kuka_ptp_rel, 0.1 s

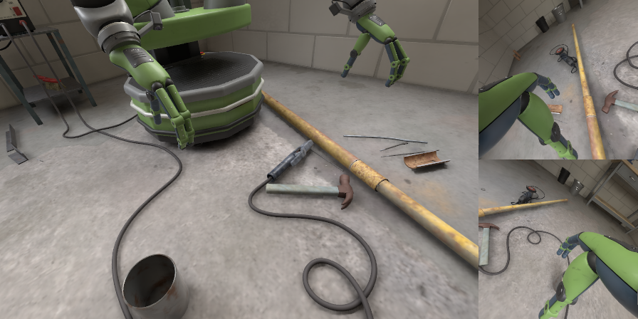R joints 17 37 -13 122 -18 -21 -9, 559 -407 326, 0 1 -100, 100 -4 0, 112, tips 15 -23 143, 23 105 144, 6 105 144. L joints -23 62 -25 99 18 -12 -10, 706 135 300, 0 1 -100, -100 2 0, 112, tips 15 23 143, 23 -105 144, 6 -104 144. Torso joints 22. Camera 950 -551 535, -62 49 -61, 67 73 -9

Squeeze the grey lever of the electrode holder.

R: PTP_REL {A1 -4.76, A2 2.56, A3 -2.65, A4 0.55, A5 8.69, A6 -2.24, A7 1.10}
R: GRIP(101.7)
R: SET_index({index_x 0.0, index_y 4.7, index_z 0.0})
R: SET_middle({middle_x 0.0, middle_y 5.5, middle_z 0.0})
L: PTP_REL {A1 1.10, A2 0.26, A3 1.35, A4 0.36, A5 -2.51, A6 -1.51, A7 -1.18}
L: GRIP(93.9)
L: SET_thumb({thumb_x 0.1, thumb_y -2.0, thumb_z 2.4})
L: SET_index({index_x 0.0, index_y 4.4, index_z 0.0})
L: SET_middle({middle_x 0.0, middle_y 4.6, middle_z 0.0})
